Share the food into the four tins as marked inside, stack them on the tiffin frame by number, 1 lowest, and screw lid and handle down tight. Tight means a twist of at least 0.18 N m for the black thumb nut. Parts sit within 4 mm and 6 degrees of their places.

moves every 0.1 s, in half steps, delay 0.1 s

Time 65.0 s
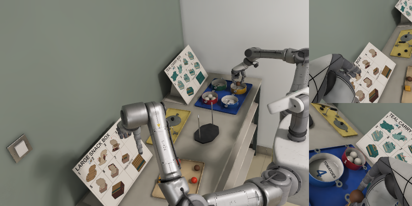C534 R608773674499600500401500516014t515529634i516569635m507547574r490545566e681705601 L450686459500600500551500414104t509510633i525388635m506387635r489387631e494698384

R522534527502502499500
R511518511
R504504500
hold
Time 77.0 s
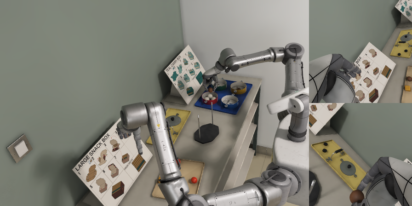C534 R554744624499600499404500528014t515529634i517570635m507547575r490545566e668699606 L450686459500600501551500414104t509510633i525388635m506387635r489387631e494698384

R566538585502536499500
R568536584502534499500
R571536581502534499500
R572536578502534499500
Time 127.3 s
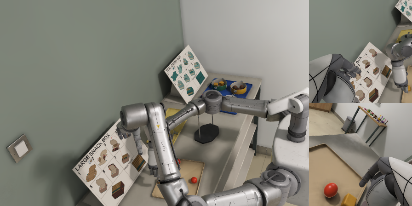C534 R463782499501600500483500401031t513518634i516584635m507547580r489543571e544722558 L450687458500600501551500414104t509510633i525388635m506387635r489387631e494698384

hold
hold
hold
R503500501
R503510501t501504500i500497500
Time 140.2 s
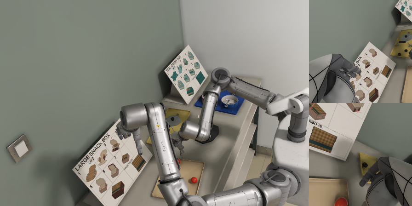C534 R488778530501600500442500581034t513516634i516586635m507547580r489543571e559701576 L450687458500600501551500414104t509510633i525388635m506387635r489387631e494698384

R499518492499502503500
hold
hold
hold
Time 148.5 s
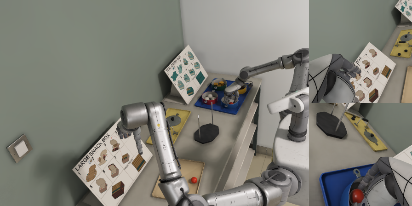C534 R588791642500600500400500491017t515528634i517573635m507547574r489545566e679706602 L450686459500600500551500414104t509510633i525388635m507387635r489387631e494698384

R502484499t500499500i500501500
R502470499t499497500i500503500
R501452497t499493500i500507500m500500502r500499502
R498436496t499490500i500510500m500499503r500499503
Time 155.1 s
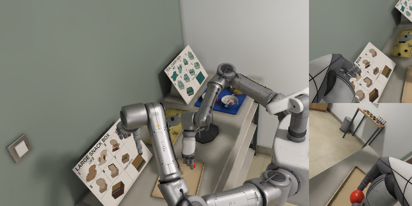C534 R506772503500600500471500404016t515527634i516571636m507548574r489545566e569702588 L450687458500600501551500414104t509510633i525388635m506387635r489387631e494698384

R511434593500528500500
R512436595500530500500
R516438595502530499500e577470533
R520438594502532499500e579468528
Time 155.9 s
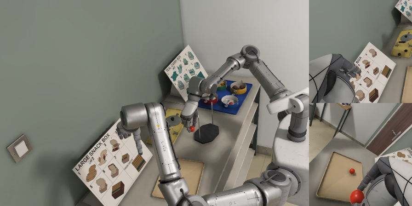C534 R512745542500600499432499426016t515527634i516570636m507547574r489545566e603688603 L450686458500600501551500414104t509510633i525388635m507387635r489387631e494698384

R534456601502534499500t500505499
R539470603502534499500t500506499e579498512
R543482603502536499500t500506499e578500511
R546490604500536500500t500506499e578508511
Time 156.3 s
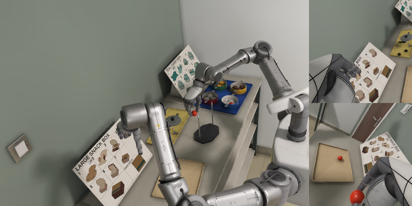C534 R519738563500600500416500446016t515527634i516570635m507547574r489545566e620687607 L450687458500600501551500414104t509510633i525388635m507387635r489387631e494698384

R550494603500536500500t500506499e576514509
R553498601502536499500t500505499e574516506
R554498599502536499500t500505499e571516503
R558498597502536499500t500505499e572518500
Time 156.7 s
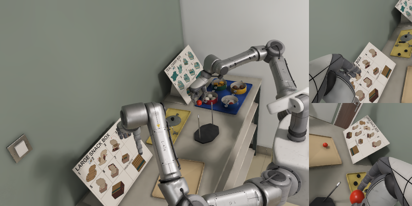C534 R531737588500600499404500473016t515527634i516570635m507547574r489545566e642690609 L450686459500600501551500414104t509510633i525388635m506387635r489387631e494698384

R561500594502534499500t499505499e566520498
R565510592502534499500t499506499e566522496
R565522588502536499500t499506499
R567534582502536499500t499506499
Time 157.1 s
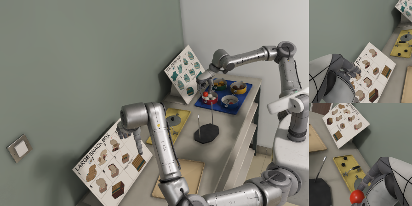C534 R544739608500600499400500498016t515527634i516570635m507547574r489545566e657695608 L450686459500600501551500414104t509510633i525388635m507387635r489387631e494698384

R567544578502534499500t499505499
R566552574502532499500t499505499
R567556572502532499500t499506499
R570556568502534499500t499506499
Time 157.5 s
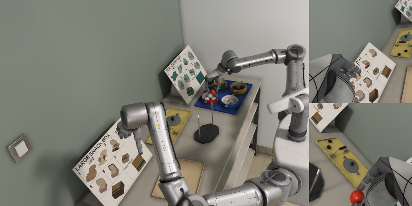C534 R557750624500600500403500522016t515527634i516570635m507547574r489545566e670701606 L450686459500600501551500414104t509510633i525388635m507387635r489387631e494698384

R572556567500532500500t499506499
R573554565500530500500t499505499
R575554564502530499500t499505499
R578554561502530499500t499506499
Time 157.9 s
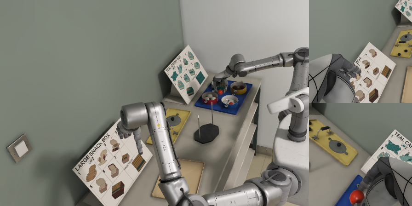C534 R570760636500600499409500541016t515527634i516571635m507547574r489545566e678704603 L450686459500600501551500414104t509510633i525388635m506387635r489387631e494698384

R577554559502528499500t499506499
R575558555502526499500t499506499e529514486
R568558549502524499500t499506499
R550552536500518500500t499505499
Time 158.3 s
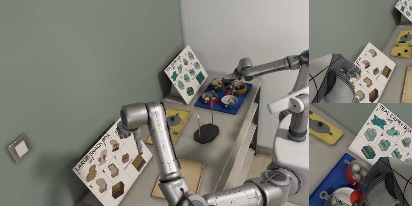C534 R586772649500600500419500559016t515527634i516571635m507547574r489545566e686706598 L450686459500600500551500414104t509510633i525388635m506387635r489387631e494698384

R530542520500510500500t499505499
R512522508t499506499
Rt499506499
Rt499506499
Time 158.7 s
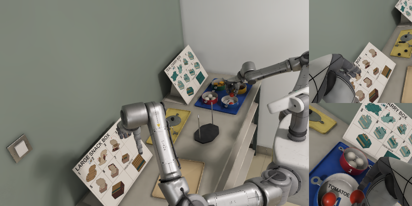C534 R591780653500600500423500564016t515527635i516571635m507547574r489545566e688707598 L450686459500600500551500414104t509510633i525388635m506387635r489387631e494698384

Rt499506498
Rt499506498
Rt499505499
R500496496t499505499
Rt499505499
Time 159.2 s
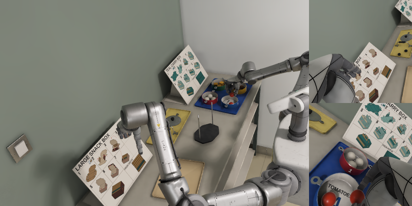C534 R591780653500600500423500564016t515527634i516571635m507547574r489545566e688707597 L450686459500600500551500414104t509510633i525388635m507387635r489387631e494698384

R500496496t499506499
Rt499506499
Rt499506499
Rt499506499
R499506498500502500500t499506499
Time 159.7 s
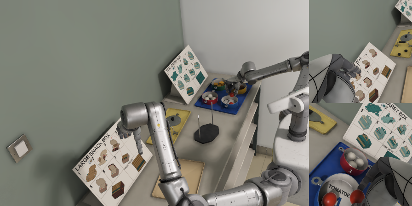C534 R591780653500600500423500564016t515527634i516571635m507547574r489545566e688707597 L450686459500600500551500414104t509510633i525388635m507387635r489387631e494698384

R496520500t499506499
R494534502t499506499
R498542501t499506499
R499542498t499506499
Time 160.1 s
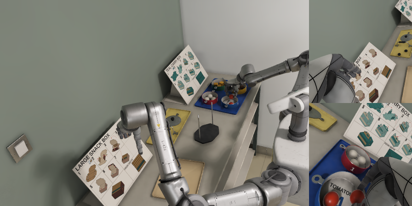C534 R590785653500600500424500564016t515527634i516571635m507547574r489545566e686707599 L450686459500600500551500414104t509510633i525388635m507387635r489387631e494698384

R503532497t499506499
R501518497t499506499
R501506497t499506499
Rt499506499
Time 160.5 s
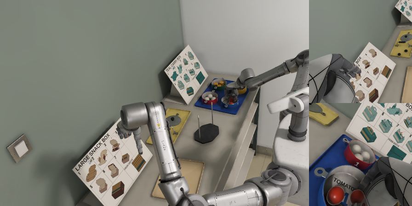C534 R590791653500600500424500564016t515527634i516571635m507547574r489545566e684707600 L450686459500600500551500414104t509510633i525388635m507387635r489387631e494698384

R501498497t499506499
Rt499506498
Rt499503500i500497500
R502496499t500499500i500499500
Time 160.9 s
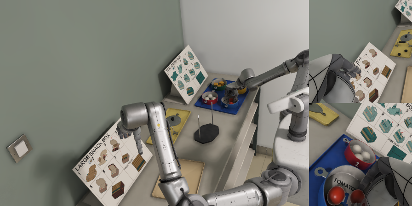C534 R590791653500600500424500564016t515527634i516571636m507547574r489545566e684707600 L450686459500600500551500414104t509510633i525388635m506387635r489387631e494698384

R500494500i500501500
R499494498t500499500
R501488497i500501500
R501478497t500499500i500501500
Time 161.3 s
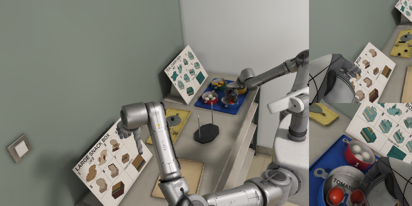C534 R590790653500600500424500564018t514526635i516572636m507547574r489545566e684707600 L450686459500600500551500414104t509510633i525388635m506387635r489387631e494698384

R501462497t499496500i500506500m500500501r500500501
R501444497t499493500i500509500m500500502r500499503
R497428493500498500500t499491500i500511500m500499504r500499504
R488418481502492499500i500508500m499500505r500499504
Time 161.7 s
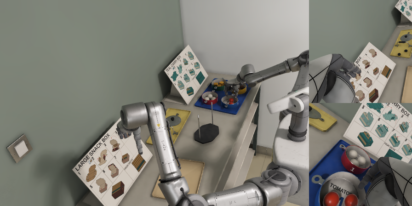C534 R590780653500600500423500564029t513519635i516581636m507547576r489544568e687707598 L450686459500600500551500414104t509510633i525388635m506387635r489387631e494698384

R476414463502486499500
R461418443500480500500
R448426428500476500500m500500501r500500501
R443434420500474500500
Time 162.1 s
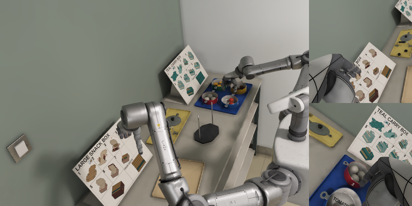C534 R582763642500600501415499553034t513516635i516585636m506547580r489543571e687706597 L450686459500600500551500414104t509510633i525388635m506387635r489387631e494698384

R441440416497474499500
R441442416497474499500
R441444416498472501500
R438444415500472500500
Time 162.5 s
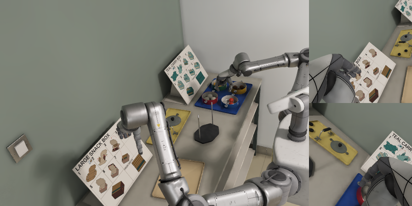C534 R570751625500600501407500536035t513516634i516585636m506547580r489543571e682704600 L450686459500600500551500414104t509510633i525388635m506387635r489387631e494698384

R438446415500472500500
R438450413498470501500
R437458412498470501500
R436468410498470501500e432470518
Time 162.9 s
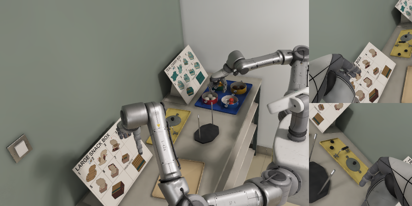C534 R557741607500600501401500516035t513516635i516585636m506547580r489543571e671700605 L450686459500600500551500414104t509510633i525388635m506387635r489387631e494698384

R434480406498468501500
R434490406498468501500
R434500406500468500500
R432502405498468501500
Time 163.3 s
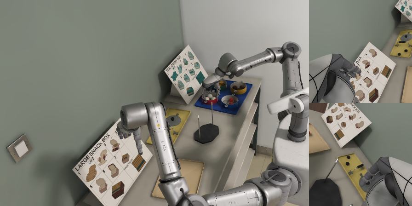C534 R545739590501600501400501496035t513516634i516585636m506547580r489543571e659695607 L450686459500600500551500414104t509510633i525388635m506387635r489387631e494698384

R432502405498468501500e407472506
R433498407499468503500e405472501
R434496406499470503500e403476495
R434496406498470501500e397482493
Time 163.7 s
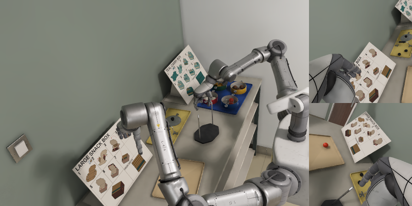C534 R531739571500600501404501473035t513516635i516585636m506547580r489543571e640689608 L450686459500600500551500414104t509510633i525388635m506387635r489387631e494698384

R434502406498468501500e393486488
R433514409499468503500e392494485
R436528410499470503500e393504482
R438540413498470501500e392514480
